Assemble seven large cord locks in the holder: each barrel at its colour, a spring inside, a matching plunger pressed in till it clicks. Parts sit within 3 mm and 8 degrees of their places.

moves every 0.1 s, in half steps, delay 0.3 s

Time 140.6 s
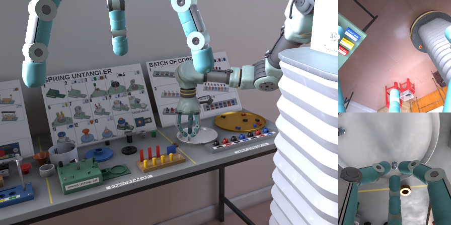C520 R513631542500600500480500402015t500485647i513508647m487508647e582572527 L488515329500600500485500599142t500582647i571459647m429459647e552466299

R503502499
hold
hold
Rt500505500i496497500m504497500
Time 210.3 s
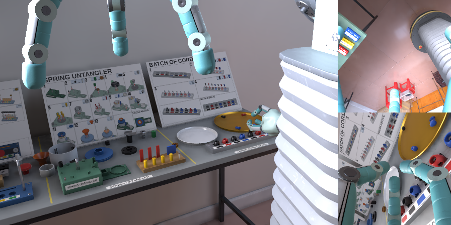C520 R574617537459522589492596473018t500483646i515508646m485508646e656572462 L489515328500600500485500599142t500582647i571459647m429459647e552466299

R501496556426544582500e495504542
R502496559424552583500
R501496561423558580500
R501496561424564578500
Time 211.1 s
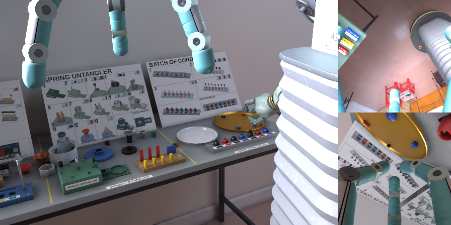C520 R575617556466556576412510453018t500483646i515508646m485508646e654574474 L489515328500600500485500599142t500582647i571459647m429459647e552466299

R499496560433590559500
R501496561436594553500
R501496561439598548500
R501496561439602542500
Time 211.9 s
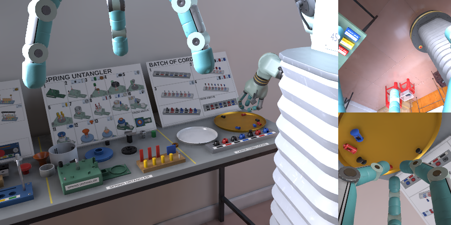C520 R576617576479587545446451568018t500483646i515508646m485508646e626586494 L489515329500600500485500599142t500582647i571459647m429459647e552466299

R502496559455614514500
R502496555461608507500
R502496550466598501500
R501496543471586499500
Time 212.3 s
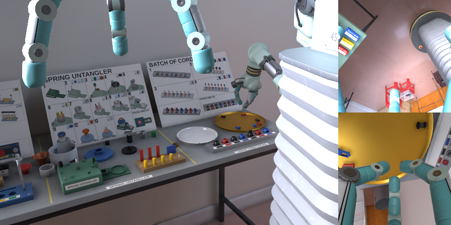C520 R576617587488596526512475596018t500483646i515508646m485508646e605585509 L488515329500600500485500599142t500582647i571459647m429459647e552466299

R503502535478572496500
R503510526485560495500
R504518520489544495500
R502522514493530496500
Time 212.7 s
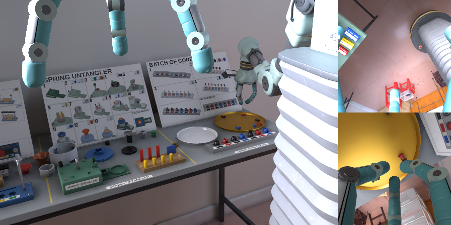C520 R576618595495599510562495578018t500483646i515509646m485508646e589576523 L488515329500600500485500599142t500582647i571459647m429459647e552466299

R501518507496516498500
R503508504498508499500
R503502499
hold
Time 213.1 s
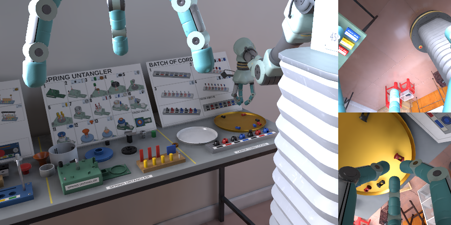C520 R576621600500600500586500551018t500483646i515508646m485508646e585569530 L489515329500600500485500599142t500582647i571459647m429459647e552466299

hold
hold
hold
R502496496
hold
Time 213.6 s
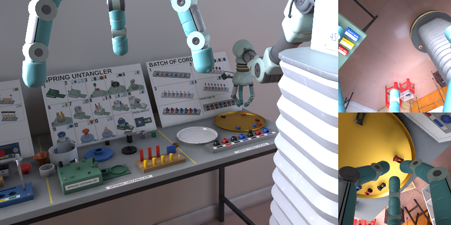C520 R576622600500600500588500548018t500483646i515508646m485508646e585568531 L488515329500600500485500599142t500582647i571459647m429459647e552466299

R502494496
hold
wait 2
R504516497
R504534497502502501500
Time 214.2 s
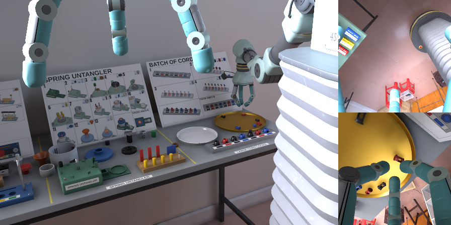C520 R576622600500600500588500548018t500483646i515508646m485508646e585569531 L488515329500600500485500599142t500582647i571459647m429459647e552466299

R504546497
R504544497
R501538498
R501532498
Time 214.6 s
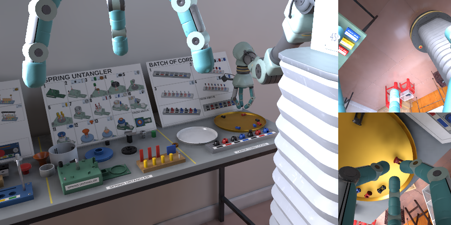C520 R576626600500600500588500547018t500483646i515508646m485508646e586569531 L488515329500600500485500599142t500582647i571459647m429459647e552466299

R503524499
R503516499
R503508499
hold
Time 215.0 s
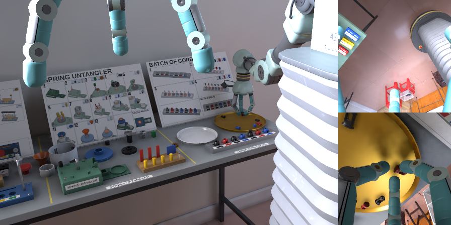C520 R576632600500600500588500547018t500483646i515508646m485508646e588569531 L489515329500600500485500599142t500582647i571459647m429459647e552466299

hold
hold
hold
Rt500504500i496498500m504498500
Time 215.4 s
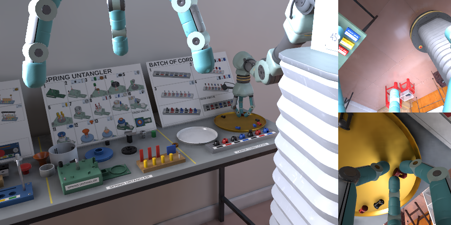C520 R577635600500600500588500547018t500483646i515508646m485508646e589569531 L489515329500600500485500599142t500582647i571459647m429459647e552466299

hold
Rt500504500i496498500
Rt500504500i496498500m504498500
Rt500504500i500501500m500501500
Rt500504500i501501500
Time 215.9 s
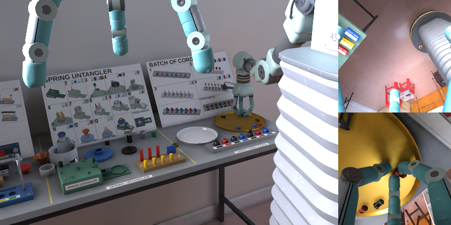C520 R577635600500600500588500547011t500486646i512507646m488506646e589569531 L489515329500600500485500599142t500582647i571459647m429459647e552466299

Rt500504500
Rt500504500
Rt500504500
Rt500501499i496498499m503498499
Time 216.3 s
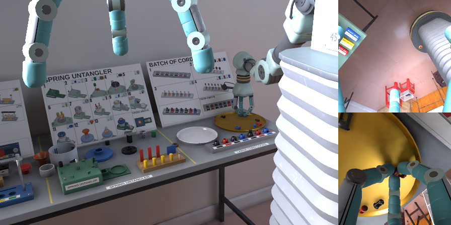C520 R577635600500600500588500547008t500491646i512507646m488506646e589569531 L489515329500600500485500599142t500582647i571459647m429459647e552466299

Rt500502498i494496497m506496497
hold
R502492496t500503499
R502476496m505498498
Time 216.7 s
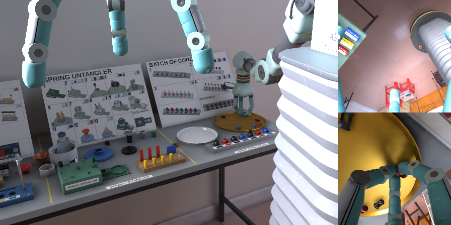C520 R576635600500600500588500547006t500494646i512507646m488507646e589569531 L488515329500600500485500599142t500582647i571459647m429459647e552466299

R501454498500502500500
R502432501
R503422499500498500500
R503422495502492501500e483500498
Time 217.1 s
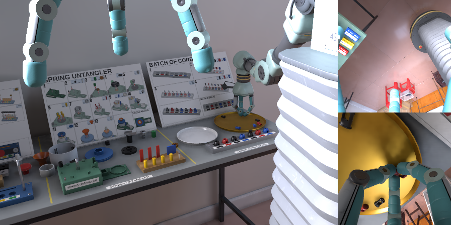C520 R577633600500600500588500547005t500493646i511506646m489506646e588569530 L488515329500600500485500599142t500582647i571459647m429459647e552466299

R503438490504482502500
R503462484508470502500
R504484478512456504500
R505494471516442503500
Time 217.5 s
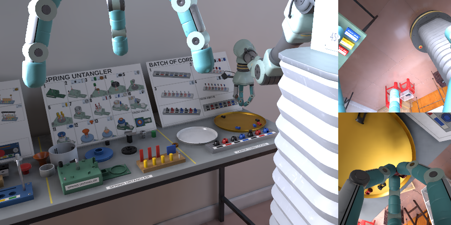C520 R576620599499600501587500549005t500494646i511506646m489506646e585570530 L488515329500600500485500599142t500582647i571459647m429459647e552466299

R506496465523430503500
R507498459529416501500
R508498453533404496500
R508498448538394492500
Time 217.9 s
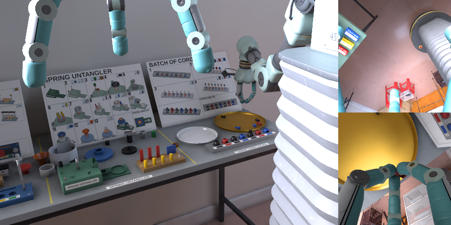C520 R577617597497600507574498567005t500494646i511506646m489506646e587575525 L488515329500600500485500599142t500582647i571459647m429459647e552466299

R507498445542390487500
R508500444546388483500
R508500444550390476500t500504498i495498498m505497498
R508500444553392470500
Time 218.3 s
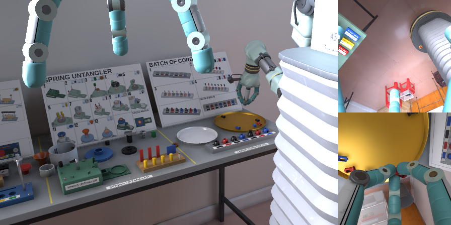C520 R577617588490596525519477595005t500494646i511506646m489506646e601583512 L489515329500600500485500599142t500582647i571459647m429459647e552466299

R508500444555396465500
R508500444558398459500
R507500445561402454500
R507500445560404450500
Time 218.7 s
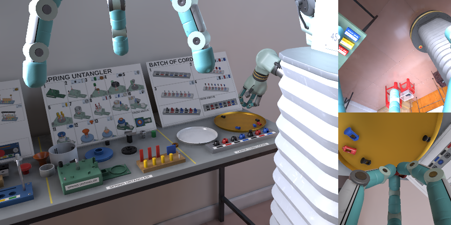C520 R578617579481588544453453575005t500494646i511506646m489506646e622586498 L489515329500600500485500599142t500582647i571459647m429459647e552466299

R507500445563410444500
R507500445565414441500
R506500447568418438500
R506500447568422433500
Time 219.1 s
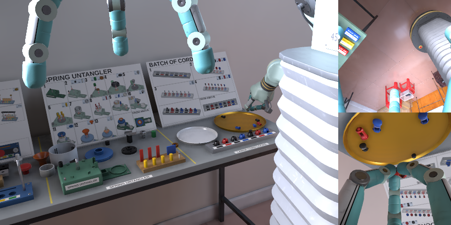C520 R579617570473576560411457515005t500494646i511506646m489506646e641581485 L489515328500600500485500599142t500582647i571459647m429459647e552466299

R506500447571428428500
R506502447573434424500
R506502447573442424500
R506502452569450427500
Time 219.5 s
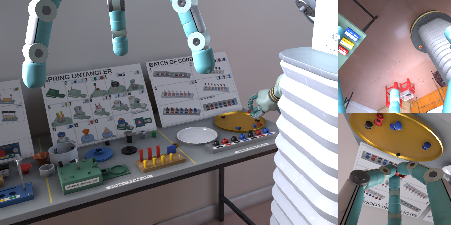C520 R580617561467559573409500459005t500494646i511506646m489506646e653574475 L489515328500600500485500599142t500582647i571459647m429459647e552466299

R505502453566456430500e504496451
R505502458566462430500e509492473
R506502461563468431500e511490487
R504500464558474437500e511490505
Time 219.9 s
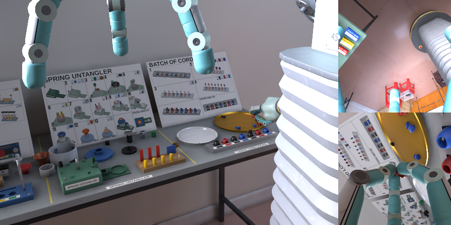C520 R581617552463541583441558444005t500494646i511506646m489506646e656572464 L489515328500600500485500599142t500582647i571459647m429459647e552466299

R504500469552480445500e507494508
R503504475544484455500
R503512481534490463500
R502518487523494476500
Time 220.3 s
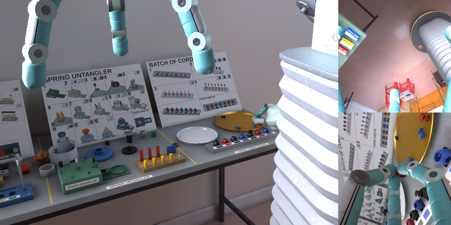C520 R581618545460528588477590462005t500494646i511506646m489506646e658570461 L489515328500600500485500599142t500582647i571459647m429459647e552466299

R502518492514496485500
R502512496508498493500
hold
hold
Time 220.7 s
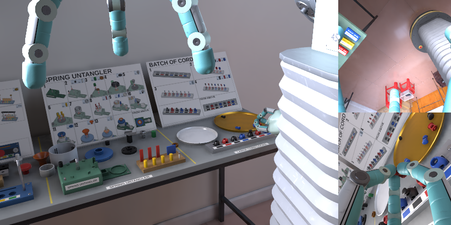C520 R581619541459517590504599484005t500494646i511506646m489506646e658571461 L489515328500600500485500599142t500582647i571459647m429459647e552466299

R502500501
hold
R502502501
R501510503t500502499i496499499m505498498
R502518505m504499498
R502522505i497499499
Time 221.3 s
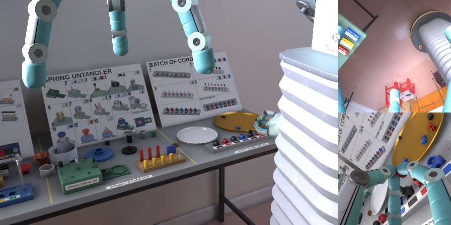C520 R581621541459515590506599486005t500494646i511506646m489506646e657572462 L489515328500600500485500599142t500582647i571459647m429459647e552466299

R504524506
R503520504t500501499
R502518501498500499500m503498498
R502514501
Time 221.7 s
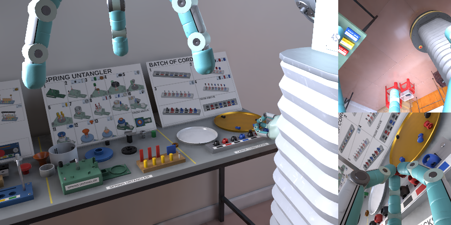C520 R581624541459515590506599486005t500494646i511507647m489506646e656573462 L489515328500600500485500599142t500582647i571459647m429459647e552466299

R502510501m503499499
hold
hold
R502500501
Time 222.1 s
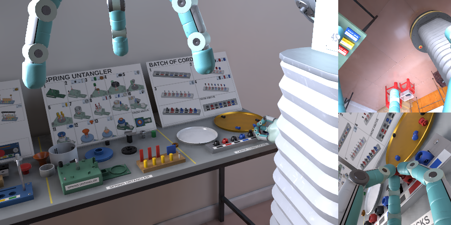C520 R581627541459516590506599486006t500493646i511507647m489506646e655574463 L489515328500600500485500599142t500582647i571459647m429459647e552466299

Ri498499499
hold
hold
Ri497499499
R501500503
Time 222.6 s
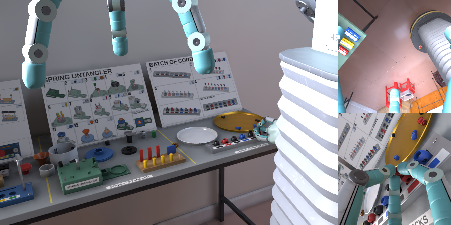C520 R581628541459516590506599485006t500493646i511507647m489506646e654574463 L489515328500600500485500599142t500582647i571459647m429459647e552466299

R501502503
hold
R501500503
hold
Rt500501500
hold
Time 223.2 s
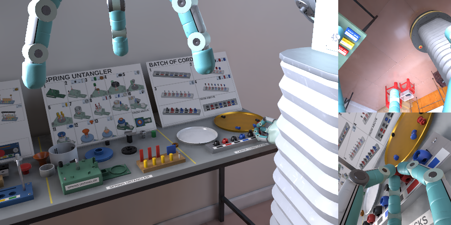C520 R581628542459516590506599485006t500493646i511507647m489506646e654574463 L489515328500600500485500599142t500582647i571459647m429459647e552466299

hold
Ri499499499m501499499
Rt500500499i501500500m499500500
Rt500498500i501501500m499501500
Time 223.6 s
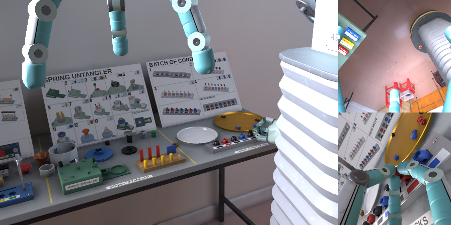C520 R581628542459516590506599485006t500493646i511507647m489506646e654574464 L489515328500600500485500599142t500582647i571459647m429459647e552466299

Rt500497500i503502500m498502500
Rt500496500i504502500m497502500
Rt500492500i504502500m496502500
Ri501501500m498501500
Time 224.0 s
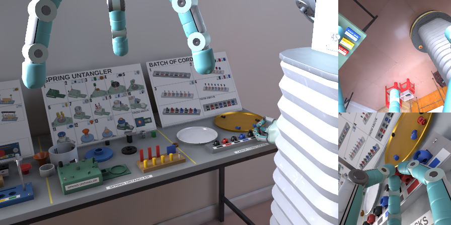C520 R581628542459516590506599485008t500492646i512507647m488507646e654574464 L489515328500600500485500599142t500582647i571459647m429459647e552466299

hold
hold
Rt500499500
R504490495
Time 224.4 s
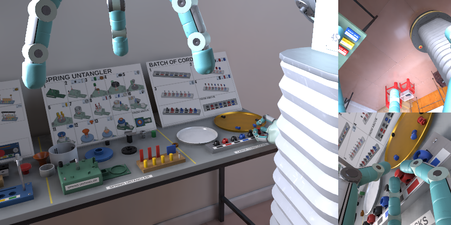C520 R581628542459516590506599485018t500484646i516509647m485509646e654574464 L489515328500600500485500599142t500582647i571459647m429459647e552466299

R508474488
R509458487499500502500
R507448490496500505500
R501454503488502512500
R494470517477506520500
